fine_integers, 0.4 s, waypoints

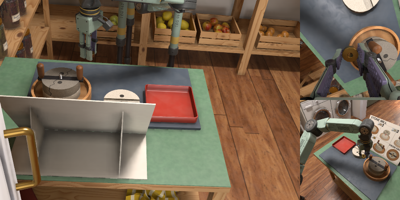R 706 -140 176, 1 0 -100, 95 -33 1, 31. Camera 1773 158 886, -77 -5 -64, -14 99 10
70627,-14036,17642,25512,18182,131,3133

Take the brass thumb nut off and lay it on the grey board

66306,-9145,11633,27424,15322,-35,1996
